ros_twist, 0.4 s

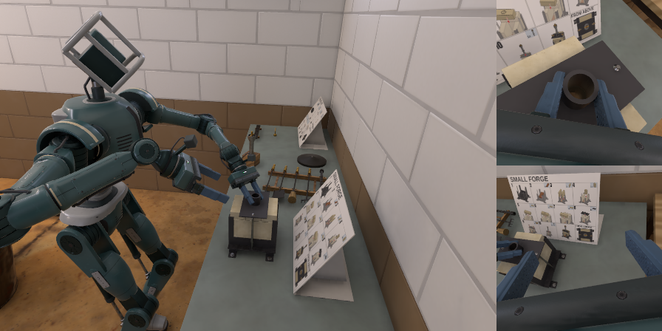R 486 -274 415, 79 30 -54, 36 -93 0, 110. L 563 26 197, 56 -55 -62, -71 -70 -1, 37. Base. Camera 631 -977 826, -9 89 -44, 99 11 2

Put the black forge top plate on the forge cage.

right_twist: {linear: {x: 0.000, y: 0.000, z: 0.000}, angular: {x: 0.00, y: 0.00, z: 0.00}}
right_gripper: {position: 0.110}
left_twist: {linear: {x: 0.000, y: 0.000, z: -0.017}, angular: {x: 0.00, y: 0.00, z: 0.00}}
left_gripper: {position: 0.000}
cmd_vel: {linear: {x: 0.000, y: 0.000}, angular: {z: 0.000}}
